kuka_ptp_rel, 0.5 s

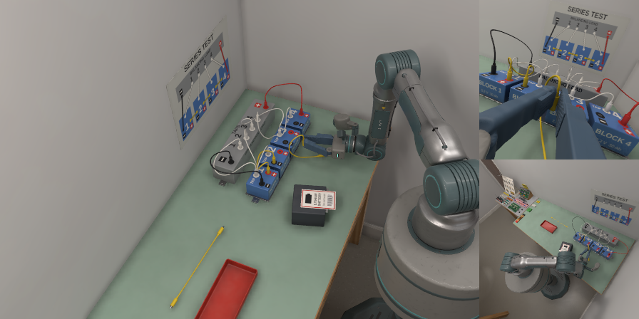R joints 46 77 102 114 88 0, 576 -239 104, 94 34 -4, 34 -94 0, 7. Torso joints 312. Camera -12 893 1447, 41 -52 -75, -83 -56 -7

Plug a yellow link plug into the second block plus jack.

PTP_REL {A1 -9.37, A2 1.41, A3 -3.04, A4 9.54, A5 0.52, A6 1.46}
GRIP(5.4)
